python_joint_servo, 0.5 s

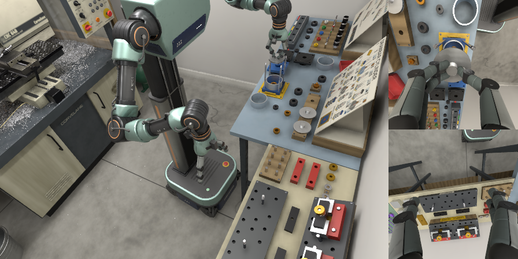R joints 7 41 118 46 -111 -70, 437 -361 1098, 12 2 -99, 0 100 2, 126, tips 0 -75 146, 12 74 147, -12 74 147. L joints -10 55 127 55 -101 35, 353 368 1064, 0 0 -100, -100 -10 0, 12, tips 0 15 145, 12 -15 146, -12 -13 146. Torso joints 892. Base. Camera 784 -760 1866, -47 48 -74, 81 57 -15
right.servo_j([0.119, 0.712, 2.062, 0.799, -1.929, -1.226])
right.gripper.move(0.126)
right.move_thumb(0.000, -0.075, 0.146)
right.move_index(0.012, 0.074, 0.147)
right.move_middle(-0.012, 0.074, 0.147)
left.servo_j([-0.181, 0.963, 2.209, 0.959, -1.759, 0.619])
left.gripper.move(0.012)
left.move_thumb(0.000, 0.015, 0.145)
left.move_index(0.012, -0.015, 0.146)
left.move_middle(-0.012, -0.013, 0.146)
torso.move(0.892)
base.move(0.000, 0.000, 0.000)

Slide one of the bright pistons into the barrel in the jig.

right.servo_j([0.118, 0.712, 2.062, 0.798, -1.929, -1.226])
left.servo_j([-0.245, 0.640, 1.997, 0.620, -1.667, 0.351])
left.gripper.move(0.000)
left.move_thumb(0.000, -0.001, 0.138)
left.move_index(0.012, -0.002, 0.141)
left.move_middle(-0.012, -0.002, 0.141)
